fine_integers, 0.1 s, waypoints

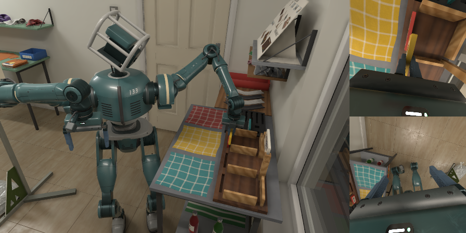R 403 -105 1101, 0 0 -100, 0 -100 0, 110. L 129 564 888, -17 9 -98, 45 89 0, 11. Base. Camera 1103 71 1629, -84 16 -52, 17 99 2
40271,-10534,110096,31414,-1,2,11000,12872,56412,88761,-6784,-28733,-726,1109,0,0,0

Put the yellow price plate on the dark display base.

40326,-10518,110130,31418,1,1,11000,16360,53940,88877,-6795,-28639,-692,0,-1,3,3
